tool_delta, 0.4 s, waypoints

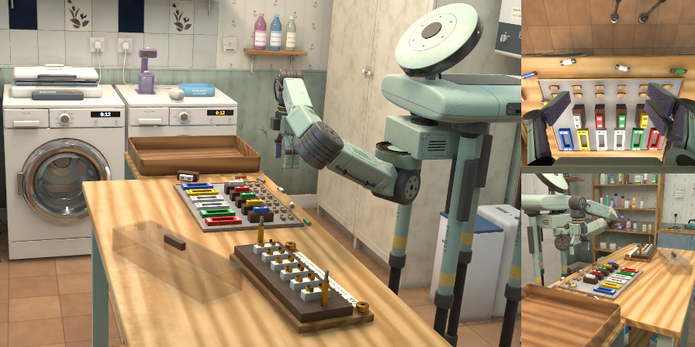R 107 576 2079, 0 100 0, 30 0 -95, 109. Base. Camera 708, 2 28 96, 100 -6 0

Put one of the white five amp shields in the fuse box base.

R399489520500500500443 B500501500
